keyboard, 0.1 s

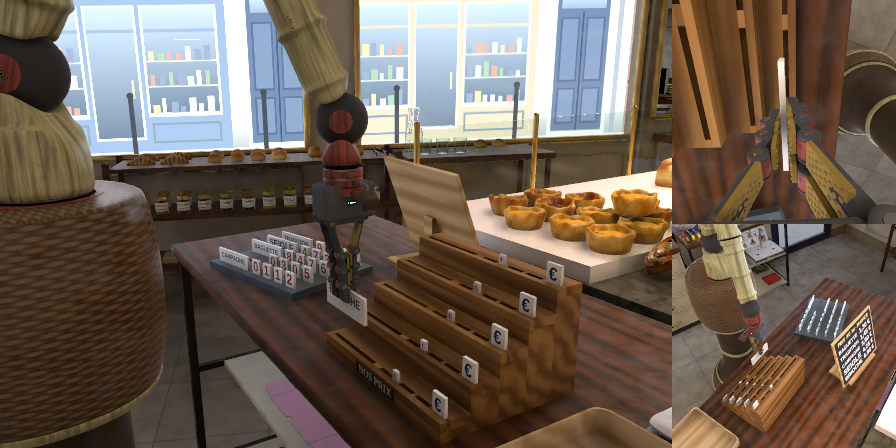R 8 348 912, 0 100 1, -87 1 -49, 5. Base. Camera 473, -1 25 97, 100 2 0

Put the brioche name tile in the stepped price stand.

> d5 f7 s10 x5
